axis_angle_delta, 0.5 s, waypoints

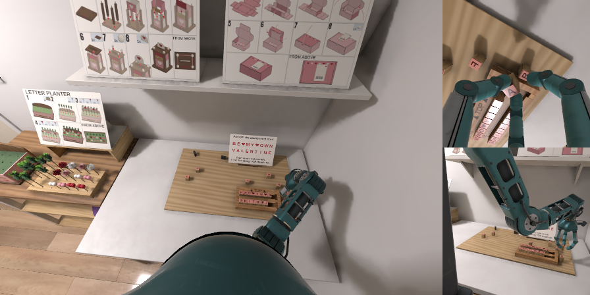R 482 -281 95, 0 1 -100, -100 5 0, 25, tips 0 -18 153, 22 13 152, -17 10 153. Base. Camera 107 6 844, 64 6 -76, 9 -100 0

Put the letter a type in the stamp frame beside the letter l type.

position: -4.1 6.2 -1.3; rotation: -0.03 -0.06 1.00 31.3; gripper: 1.1; thumb: 0.0 0.5 -0.2; index: 0.0 0.0 0.0; middle: 0.7 -0.4 -0.3
base: 0.0 0.0 0.0
